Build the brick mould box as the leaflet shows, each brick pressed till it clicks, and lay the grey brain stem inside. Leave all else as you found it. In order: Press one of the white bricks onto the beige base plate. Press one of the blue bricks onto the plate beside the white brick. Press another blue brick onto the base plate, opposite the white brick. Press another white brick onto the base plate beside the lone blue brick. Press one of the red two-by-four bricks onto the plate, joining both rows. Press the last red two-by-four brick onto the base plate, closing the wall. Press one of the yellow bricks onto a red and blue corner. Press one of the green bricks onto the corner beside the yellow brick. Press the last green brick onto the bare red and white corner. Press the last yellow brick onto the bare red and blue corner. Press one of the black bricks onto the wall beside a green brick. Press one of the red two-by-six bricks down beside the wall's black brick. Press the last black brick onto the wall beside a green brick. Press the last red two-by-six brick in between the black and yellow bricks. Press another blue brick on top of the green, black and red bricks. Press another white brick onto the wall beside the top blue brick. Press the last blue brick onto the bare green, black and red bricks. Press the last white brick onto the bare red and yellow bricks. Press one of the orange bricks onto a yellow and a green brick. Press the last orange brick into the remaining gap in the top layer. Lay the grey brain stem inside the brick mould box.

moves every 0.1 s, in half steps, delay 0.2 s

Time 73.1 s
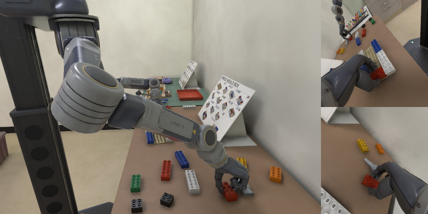C519 R550613368500600500597500524026t515524625i524566625m506565626r490541564l479539558e469522323 L489611493500600499484501599025t515473624i523433625m506433624r490457556l478458551e414557533

R497494501r500500497l501501497 L497500501t501491498i500505499m500504499
R497488501t503536486i497483494 L497498501t500501500i500499500m500499500
R497476503500498500500r500500497 Lt500502500i499498500m500498500
R492468510500496500500i498483494r500500497l500500498 L497496501t500503500i499497500m500497500
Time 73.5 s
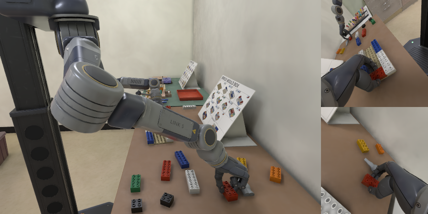C519 R550612368500600500597500524026t515525624i524566625m507565626r490541561l479540555e469522323 L489611493500600499484501599028t515475624i524432625m506432625r490457556l478458551e414557533

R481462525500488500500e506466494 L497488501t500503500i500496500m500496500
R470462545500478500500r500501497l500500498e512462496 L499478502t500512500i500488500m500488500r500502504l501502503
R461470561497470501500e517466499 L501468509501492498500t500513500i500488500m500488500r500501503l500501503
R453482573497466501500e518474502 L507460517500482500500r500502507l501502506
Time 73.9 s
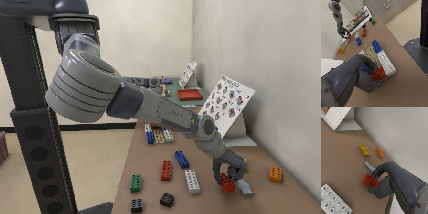C519 R547604374500600500594500533026t515525625i524566625m507565626r490541559l479540553e469515321 L490609494500600499484501599038t515479624i523426625m506426625r490457556l478458551e414556533

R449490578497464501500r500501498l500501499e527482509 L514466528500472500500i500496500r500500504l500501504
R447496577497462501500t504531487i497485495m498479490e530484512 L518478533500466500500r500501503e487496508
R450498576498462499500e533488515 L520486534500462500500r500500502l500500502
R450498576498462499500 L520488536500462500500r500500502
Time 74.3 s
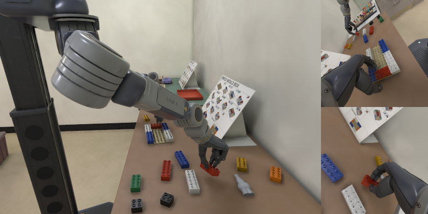C519 R535602392500600497580502560018t515531623i523563625m506564626r490542556l478541551e474511323 L493602500500600499462501592058t515490624i523417625m506417625r490459563l478460557e411556535

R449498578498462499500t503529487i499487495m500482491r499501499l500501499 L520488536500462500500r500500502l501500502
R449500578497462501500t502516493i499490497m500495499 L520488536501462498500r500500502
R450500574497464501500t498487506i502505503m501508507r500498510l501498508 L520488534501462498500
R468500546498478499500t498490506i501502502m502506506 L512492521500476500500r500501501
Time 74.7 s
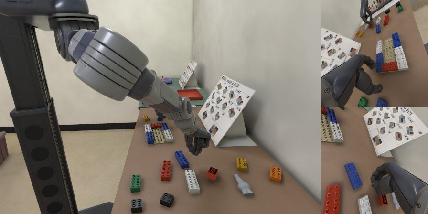C519 R525602409501600495559503581000t517549618i522556623m505547619r490543556l478542551e482510327 L498599508501600499436501577058t515490624i523417625m506417625r490459565l479461559e408556534

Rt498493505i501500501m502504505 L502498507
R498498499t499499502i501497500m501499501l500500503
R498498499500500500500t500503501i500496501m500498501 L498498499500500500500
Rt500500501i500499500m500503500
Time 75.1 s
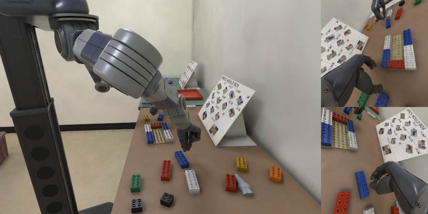C519 R522602413501600495554504584000t515540624i524557625m507552625r490540566l479539559e485510330 L499599510500600499431501573058t515490624i523417625m506417625r490460566l479461559e407557534

R501500498500504500500t500488500i500509500m500513500 L501498504500496500500
R504500493500508500500t500480500i500517500m500520500 L505496510500488500500
R511500485500516500500t500473499i500520500m499521500 L512492521500478500500
R520500477503524499500t500479499i500520500m500520500 L516490528500468500500
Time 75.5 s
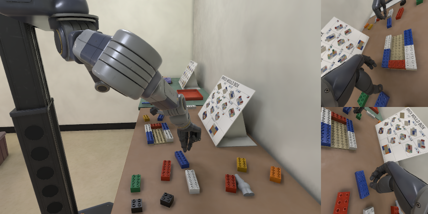C519 R522602412501600494556504583017t515532625i524563625m507562625r490540566l479539560e484511329 L500598511500600499428501570058t515490624i523417625m506417625r490460566l479461559e407557534

R527502471503530499500m500514500 L518488533503462499500
R530502466502536501500 L522486537503462499500
R533502463502538501500t500498500 L522488537500462500500
R533502463501538498500 L522490537500462500500
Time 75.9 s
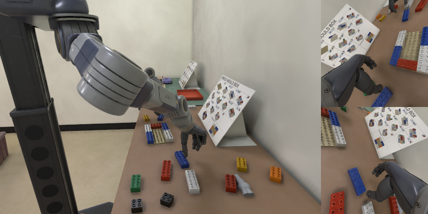C519 R528603406500600496573503568057t515511624i524583625m506583625r490540566l479539560e477519326 L505596518500600500412500548058t515490624i523417625m506417625r490460566l479461559e407558533

R533502465501538498500 L520488536500462500500
R533502465500538500500 L520488536503462499500e509496503
R533502465500538500500 L522488537503462499500e513494506
R533502465503540499500 L520488536500462500500
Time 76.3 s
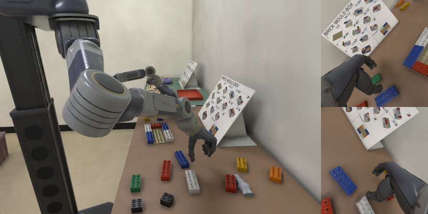C519 R536603398499600497589503545058t515510624i524583625m506583625r490540566l479539560e470527326 L510594526500600500402500521058t515490624i523417625m506417625r490460566l479461559e408557533

R531502464503538499500e488530511 L516490528500468500500
R531502464501538498500e496526513 L510492520502478501500
R533502465501538498500 L505494510500488500500
R533502465501538498500 L501496504501496498500
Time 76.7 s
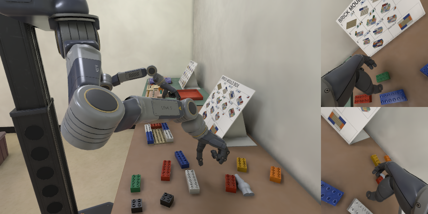C519 R544604389499600499599502513058t515510624i524583625m506583625r490540566l479539560e467534328 L514592533500600500400500497058t515490624i523417625m506417625r490460566l479461559e411557533

R533502465501538498500
R531502464501538498500
R528500467501536498500 L498500499500500500500
R527500471501532498500e516510516
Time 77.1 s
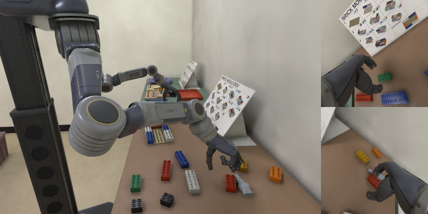C519 R551605382499600500599501487058t515510624i524583625m506583625r490540566l479539560e467540332 L514591533500600500400500496058t515490624i523417625m506417625r490460566l479461559e411557533

R520500479501522498500
R511500487499514497500
R504500493498508499500
hold
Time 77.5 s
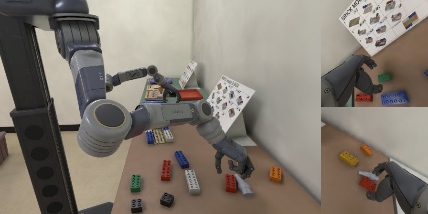C519 R556605377500600500595500469058t515510624i524583625m506583625r490540566l479539560e470542335 L514591533500600500400500496058t515490624i523417625m506417625r490460566l479461559e412557533

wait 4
R498498499 L498500499
hold
hold
R489506501500498500500
R482514504500494500500 L498498499
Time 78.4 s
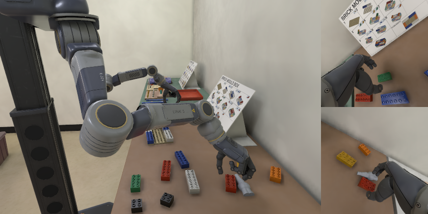C519 R556605377500600500595500468058t515510624i524583625m506583625r490540566l479539560e470542335 L514592533500600500400500496058t515490624i523417625m506417625r490460566l479461559e412557533

R479518506501494498500
R482518504501496498500
R489516503500498500500
R495510503
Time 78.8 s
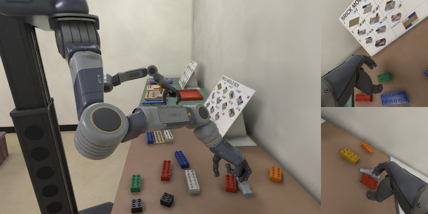C519 R552609378501600500596499472058t515510624i524583625m506583625r490540566l479539560e466544335 L514591533500600500400500496058t515490624i523417625m506417625r490460566l479461559e412557533

R497504501
R496500501
R491500501
R489498503
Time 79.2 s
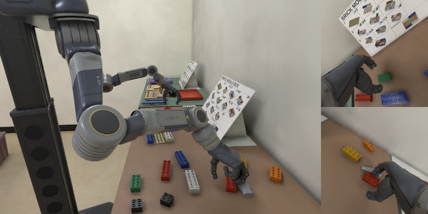C519 R552611378500600500596500472058t515510624i524583625m506583625r490540566l479539560e466545335 L514592533500600500400500496058t515490624i523417625m506417625r490460566l479461559e412557533

R482498504
R477498505
R477498507
R479500506
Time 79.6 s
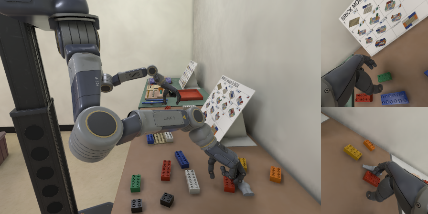C519 R548611379500600500596500472058t515510624i524583625m506584625r490540566l479539560e463546335 L514591533500600500400500496058t515490624i523417625m506417625r490460566l479461559e412557533

R484500503e497498495
R489500501
R498498499
R504498499
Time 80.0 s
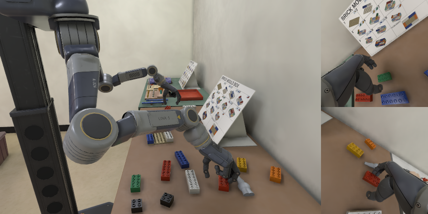C519 R545611380500600500596500472058t515510624i524583625m506584625r490540566l479539560e462546334 L514592533500600500400500496058t515490624i523417625m506417625r490460566l479461559e412557533

R509498497
R514498496
R514498496
R509500497
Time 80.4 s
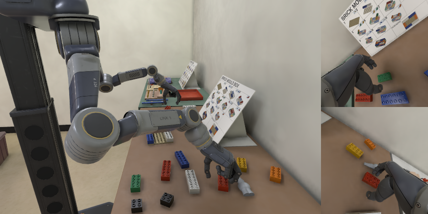C519 R547611379500600500596500472058t515510624i524583625m506584625r490540566l479539560e463546334 L514591533500600500400500496058t515490624i523417625m506417625r490460566l479461559e412557533

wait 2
R498498499
hold
Rt500505500i500496500m500496500
R501502498500498500500t500506500i500495500m500495500
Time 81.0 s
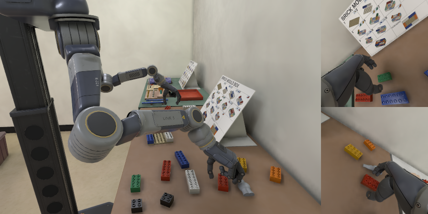C519 R549611379500600500596500472058t515510624i524583625m506584625r490540566l479539560e464545335 L514591533500600500400500496058t515490624i523417625m506417625r490460566l479461559e412557533

R501508498i500495500m500495500
R500510500500498500500t500505500i500495500m500495500
R500506500i500495500m500495500
Rt500504500i500495500m500495500
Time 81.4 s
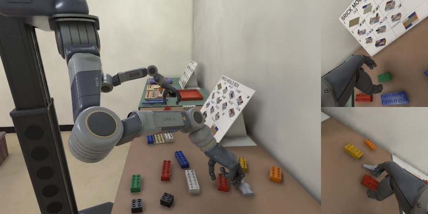C519 R549612379500600500596500473045t515517624i524577625m506577625r490540566l479539560e464546335 L514592533500600500400500496058t515490624i523417625m506417625r490460566l479461559e412557533

R498500499t500503500i500495500m500495500
Rt500504500i500495500m500495500
Ri500495500m500495500
Rt500504500i500495500m500495500
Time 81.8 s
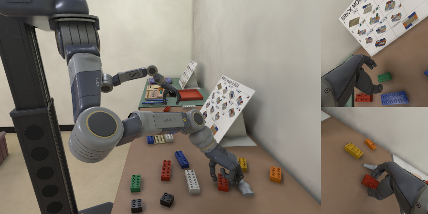C519 R550613379500600500596500473035t516521624i524570625m506571625r490540566l479539560e464546335 L514592533500600500400500496058t515490624i523417625m506417625r490460566l479461559e412557533

Rt499504500i500495500m500495500
Ri500495500m500495500
Rt500501500i500499500m500499500
Rt501514497i499494498m500494497r500500499l500500499
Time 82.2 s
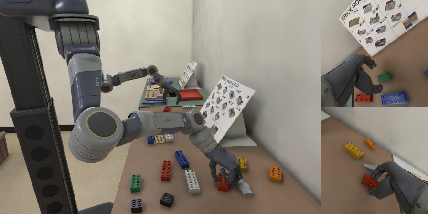C519 R550613379500600500596500473029t515522625i524566626m506566626r490540566l479539560e464546335 L514592533500600500400500496058t515490624i523417625m506417625r490460566l479461559e412557533

R497492501t503527492i498488496m499488495r500500497l501500497
R497482501500498500500t504535487i498483494m499484493
R493464508500492500500r500500497
R485452518500486500500t504535487i498482494m499483493r500500497l501500497e504474482
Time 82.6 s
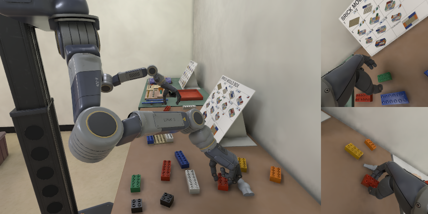C519 R549611379500600500596500474026t515525624i524566625m506566625r490540564l479539557e464545335 L514592533500600500400500496058t515490624i523417625m506417625r490460566l479461559e412557533

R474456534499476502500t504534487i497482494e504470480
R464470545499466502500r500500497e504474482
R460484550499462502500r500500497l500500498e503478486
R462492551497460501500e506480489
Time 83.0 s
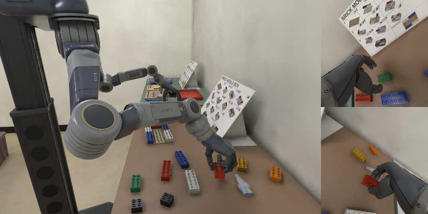C519 R543602387499600499600501495026t515525624i524565625m506565625r490540560l480539555e465540331 L514592533500600500400500496058t515490624i523417625m506417625r490460566l479461559e412557533

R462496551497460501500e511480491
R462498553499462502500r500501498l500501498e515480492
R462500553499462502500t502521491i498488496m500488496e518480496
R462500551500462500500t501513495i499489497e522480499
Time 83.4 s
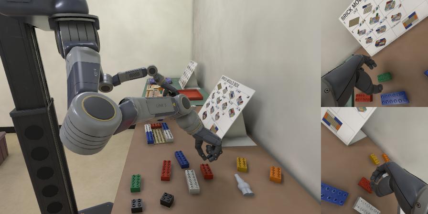C519 R536602397499600498598502521000t517547617i522555622m505552620r490540558l479539553e466535328 L514592533500600500400500496058t515490624i523417625m506417625r490460566l479461559e412557533

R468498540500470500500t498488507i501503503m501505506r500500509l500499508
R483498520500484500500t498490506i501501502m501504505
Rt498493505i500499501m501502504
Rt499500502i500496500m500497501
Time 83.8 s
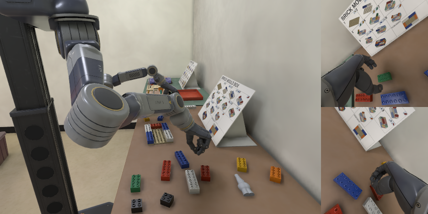C519 R531602405499600497591502541000t516541623i523556625m506553624r491540564l479539558e470532328 L514592533500600500400500496058t515490624i523417625m506417625r490460566l479461559e412557533

R498498499t500493500i500506500m500509500
R499498497500502500500t500484500i500515500m500517500
R499500496500504500500t500476500i500523500m500524500
R502500494500508500500t500476500i500520500m500523500
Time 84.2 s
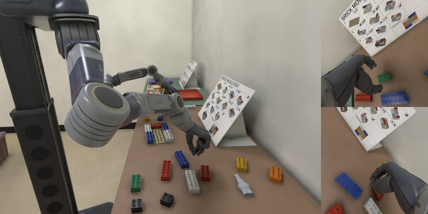C519 R531602405499600497591502541012t515534624i523560625m506560625r490540566l479539560e470532328 L514591533500600500400500496058t515490624i523417625m506417625r490460566l479461559e412557533

R503502491501512498500i500515500
R504502489501514498500t500492500i500508500
R504502487500516500500
R505502485500518500500
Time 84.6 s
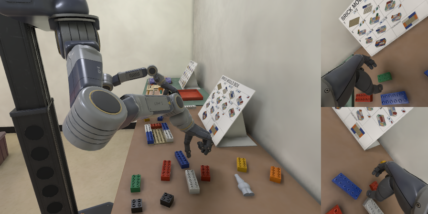C519 R531602403499600497594502534057t515511624i523582625m506583625r490540566l479539560e467535328 L514592533500600500400500496058t515490624i523417625m506417625r490460566l479461559e412557533

R505504485503520499500
R505502485503518499500
R505502485500518500500
R505502485500518500500
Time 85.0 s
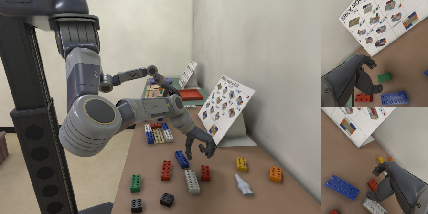C519 R533603400499600499598501520058t515510625i523583625m506583625r490540566l479539560e464539330 L514592533500600500400500496058t515490624i523417625m506417625r490460566l479461559e412557533

R507504485501518498500
R508504484501518498500
R505502485500518500500
R505502485500518500500e499510508
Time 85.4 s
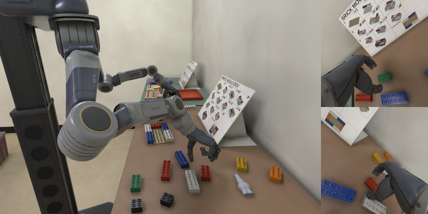C519 R535604396499600499600501505058t515510625i523583625m506583625r490540566l479539560e462542331 L514592533500600500400500496058t515490624i523417625m506417625r490460566l479461559e412557533

R504504487501518498500e499512508
R504504487501518498500
R504502487500518500500
R504502489500514500500
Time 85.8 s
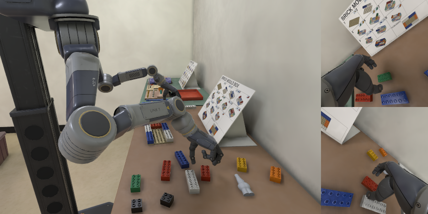C519 R536605393500600500600500491058t515510625i523583625m506583625r490540566l479539560e461545333 L514592533500600500400500496058t515490624i523417625m506417625r490460566l479461559e412557533

R501504492501510498500
R500502494501508498500
R499500496
hold
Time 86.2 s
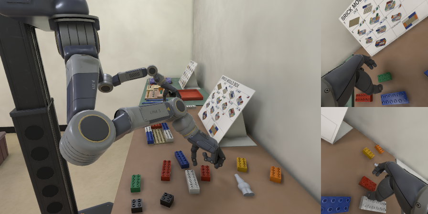C519 R537606391500600500599500483058t515510625i523583625m506583625r490540566l479539560e460547335 L514591533500600500400500496058t515490624i523417625m506417625r490460566l479461559e412557533

hold
R498512499t500502500i500498500m500498500
R498522499t500506500i500495500m500495500
R497526501
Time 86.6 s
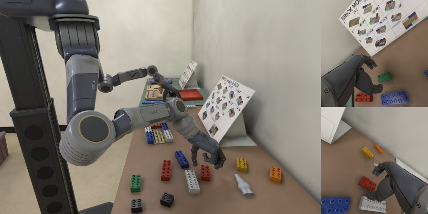C519 R537608391500600500599500483057t515511625i523582625m506582625r490540566l479539560e460548335 L514592533500600500400500496058t515490624i523417625m506417625r490460566l479461559e412557533

R498526499t500505500i500495500m500495500
R498522499t500504500i500495500m500495500
R498514499t500504500i500495500m500495500
R498506499t500504500i500495500m500495500
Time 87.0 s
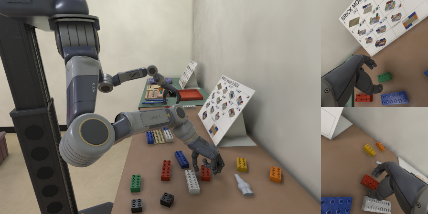C519 R537613391500600500599500483044t515517625i523575625m506576625r490540566l479539560e459550336 L514592533500600500400500496058t515490624i523417625m506417625r490460566l479461559e412557533

Rt500504500i500495500m500495500
Rt500505500i500495500m500495500
Rt500505500i500495500m500495500
Rt500505500i500495500m500495500
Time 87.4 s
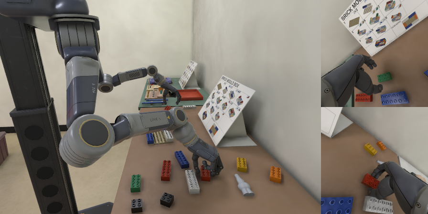C519 R537613391500600500599500483033t515522625i523569625m506570625r490540566l479539560e459550337 L514592533500600500400500496058t515490624i523417625m506417625r490460566l479461559e412557533

Rt500505500i500495500m500495500
Rt500506498i500497499m500498499
Rt501520494i499492497m499492496r500500498l500500498
Rt503532488i498486495m499487494r500500497l501500497
Rt504535486i498483494m499484493
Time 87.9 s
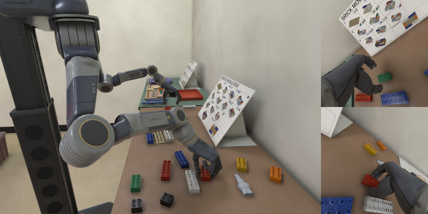C519 R537613391500600500599500483028t515525624i524567625m506567625r490540566l479539560e459550337 L514592533500600500400500496058t515490624i523417625m506417625r490460566l479461559e412557533

Rt504534487r500500497l501501497
Rm500483493r500500497
R497498501l500500498
R497488501r499500497l500500498
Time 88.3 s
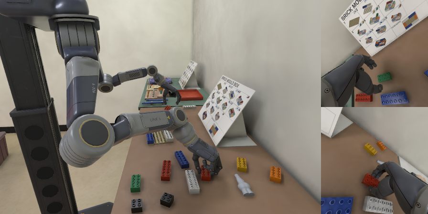C519 R537613391500600500599500483026t515526624i524567625m506567625r491540562l479540556e459550337 L514592533500600500400500496058t515490624i523417625m506417625r490460566l479461559e412557533

R497476503
R492458510500492500500r500500497l500501498e513478485
R484448522499480502500
R474458534499470502500
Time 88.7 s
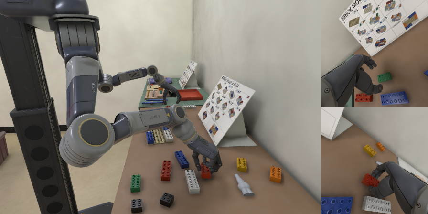C519 R536607393500600500599500488026t515526624i524566625m507567625r490540559l479540553e460548335 L514591533500600500400500496058t515490624i523417625m506417625r490460566l479461559e412557533

R470474541499464502500r500501498l500501498
R468486544497462501500
R470494547497462501500
R470498545499462502500r499501499
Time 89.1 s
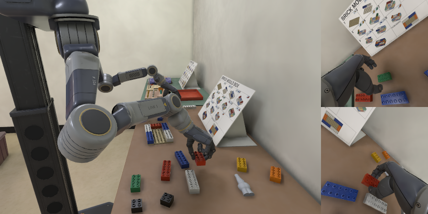C519 R531602400499600499599501511026t515526624i524566625m507567625r490541557l478541551e463542331 L514592533500600500400500496058t515490624i523417625m506417625r490460566l479461559e412557533

R468500544499462502500
R468500544498462499500e530474497
R466498546498462499500
R467498544499460502500
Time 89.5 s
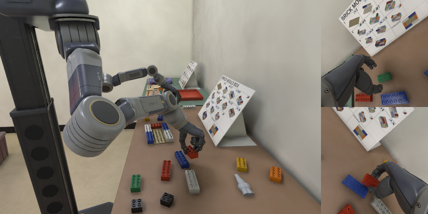C519 R524602412499600496590502543026t515526624i524566625m507567625r490542556l478541551e468537330 L514591533500600500400500496058t515490624i523417625m506417625r490460566l479461559e412557533

R468500544499460502500
R470500545498462499500
R468498544498462499500
R468498546498462499500
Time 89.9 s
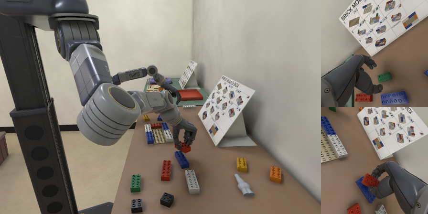C519 R517602422500600495574503567026t515526624i524566625m507567625r490542556l478541551e476532332 L514592533500600500400500496058t515490624i523417625m506417625r490460566l479461559e412557533

R468498544498462499500
R468500544498462499500
R468500544498462499500t505534487r500501500
R467498544498462499500
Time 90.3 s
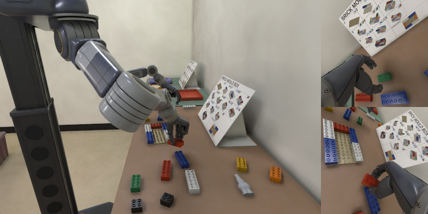C519 R511602432502600493551504586026t515526624i524566625m507567625r490542556l478541551e486527337 L514592533500600500400500496058t515490624i523417625m506417625r490460566l479461559e412557533

R467498544500462500500e557464544
R468500544500462500500e558462549
R468498544498462499500e553466556
R468498544498462499500e549466561
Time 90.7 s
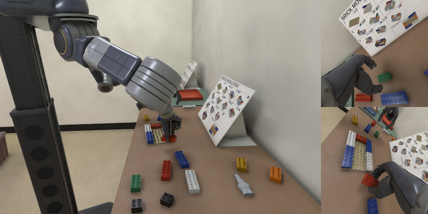C519 R504602441505600493524505597026t516526624i524566625m507566625r490542556l478541551e498520346 L514592533500600500400500496058t515490624i523417625m506417625r490460566l479461559e412557533

R468500544498462499500e548464566
R467500542499462497500e545458574
R470502541501464498500e539460574
R477510530500474500500e525476557
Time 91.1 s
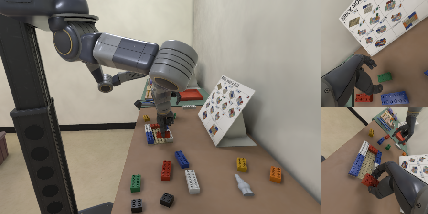C519 R498602451508599494495507600026t516526624i524566625m507566625r490542556l478541551e509512360 L514591533500600500400500496058t515490624i523417625m506417625r490460566l479461559e412557533

R487516515500486500500
R492510504500494500500
hold
hold
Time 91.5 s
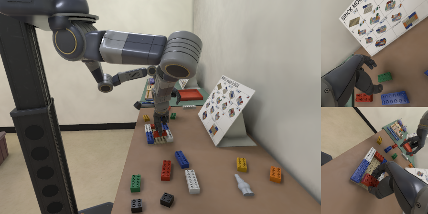C519 R495604455508599494485507599026t516526624i524566625m507566625r490543556l478541551e512510368 L514592533500600500400500496058t515490624i523417625m506417625r490460566l479461559e411557533

hold
hold
R500510500502498501500
R501518498501498503500
R499512497
